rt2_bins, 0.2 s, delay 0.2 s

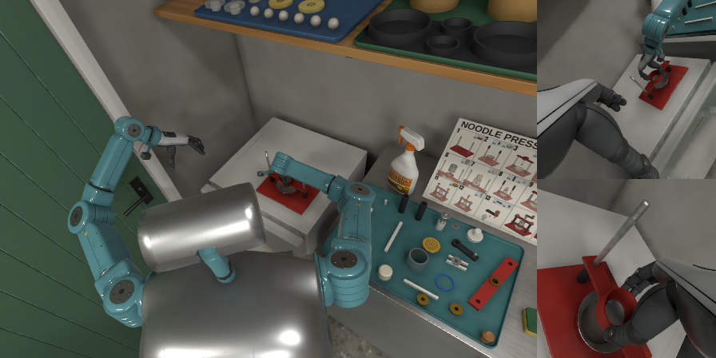R 616 -129 28, -1 0 -100, 98 -18 -1, 57, tips 15 11 124, 24 82 125, 6 82 125. L 552 198 271, 0 0 -100, -50 86 0, 96, tips 15 12 123, 21 -106 124, 4 -106 125. Base. Camera -199 -162 986, 65 8 -76, -5 -99 -15

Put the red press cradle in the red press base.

0 128 129 128 128 128 128 97 128 123 128 128 132 128 128 132 128 128 128 128 128 128 128 0 128 128 128 128 128 128 128 128 128 128 128 128
